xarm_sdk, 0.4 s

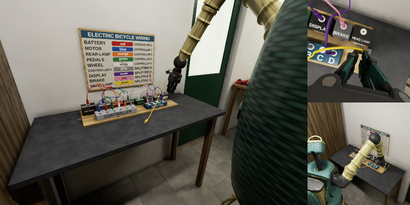R 684 -516 105, 30 -11 -95, -37 -93 -1, 11. Base. Camera 194 379 408, 54 -75 -37, -80 -59 3
arm.set_servo_cartesian([683.9, -516.5, 105.3, -179.4, -18.9, -22.0])
arm.set_gripper_position(86)
base.move(0.0, 0.0, 0.0)

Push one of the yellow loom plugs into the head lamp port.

arm.set_servo_cartesian([742.3, -541.4, 105.3, -179.0, -19.5, -22.1])
arm.set_gripper_position(48)
